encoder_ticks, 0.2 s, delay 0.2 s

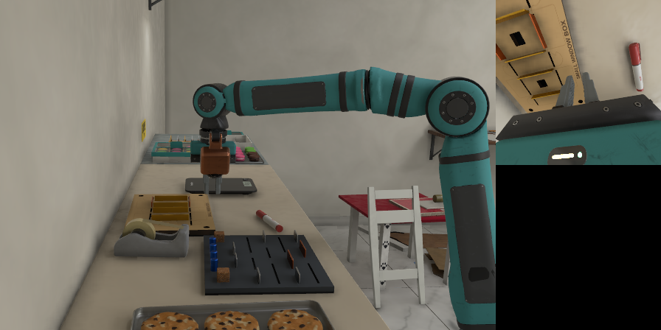R joints 44 6 90 0 83 -116, 536 -468 81, 0 -1 -100, -95 31 0, 18. Base. Camera 999 682 404, -43 -88 -20, -90 43 3
2554,2121,3073,2044,2990,726,18,0,0,2048

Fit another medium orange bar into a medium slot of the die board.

2480,2009,3200,2049,2979,805,18,0,0,2048
